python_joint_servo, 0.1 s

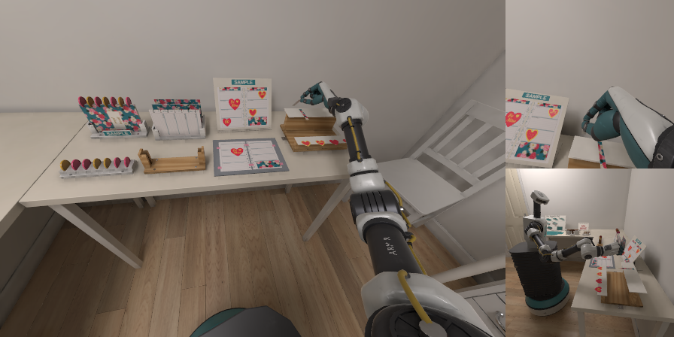R joints 55 50 70 74 -35 -3, 713 -559 976, 78 30 -55, 63 -36 69, 0, tips 15 36 124, 17 49 124, 6 44 68, -10 41 60, -21 40 55. Torso joints 174. Base. Head -26 34. Camera 177 -44 1262, 60 -36 -71, -43 -90 9
arm.servo_j([0.966, 0.868, 1.216, 1.295, -0.604, -0.048])
arm.gripper.move(0.000)
arm.move_thumb(0.015, 0.036, 0.124)
arm.move_index(0.017, 0.049, 0.124)
arm.move_middle(0.006, 0.044, 0.068)
arm.move_ring(-0.010, 0.041, 0.060)
arm.move_little(-0.021, 0.040, 0.055)
torso.move(0.174)
base.move(0.000, 0.000, 0.000)
head.move(-0.452, 0.599)

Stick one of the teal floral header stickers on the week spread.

arm.servo_j([0.992, 0.835, 1.292, 1.049, -0.754, 0.230])
arm.move_thumb(0.015, 0.039, 0.124)
arm.move_index(0.018, 0.047, 0.124)
arm.move_middle(0.006, 0.044, 0.069)
arm.move_ring(-0.010, 0.041, 0.061)
head.move(-0.450, 0.599)
